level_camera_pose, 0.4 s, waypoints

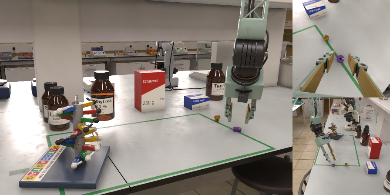R 370 327 1009, 18 79 59, 96 0 -29, 52. Base. Camera 1296, 0 24 97, 100 -1 0
R593582502518579559596500471052 B500500500

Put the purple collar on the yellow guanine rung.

R593591505
